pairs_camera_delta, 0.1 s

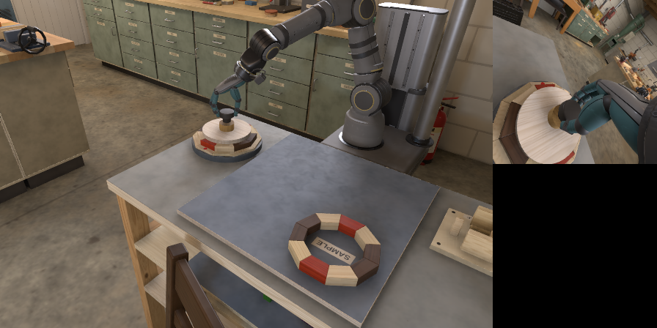R -57 -147 1011, 1 84 54, -100 -2 5, 36, tips 11 15 105, 18 63 105, 3 63 105. Base. Camera 535, 1 -84 -55

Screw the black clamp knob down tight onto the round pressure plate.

position x=-2 y=-1 z=+1 rotation rx=-0.3 ry=+31.3 rz=+21.7 grip=-15 thumb thumb_x=+5 thumb_y=+27 thumb_z=-8 index index_x=-1 index_y=-17 index_z=-4 middle middle_x=+1 middle_y=-9 middle_z=-2 | base forward=+0 left=+0 turn_left=+0.0
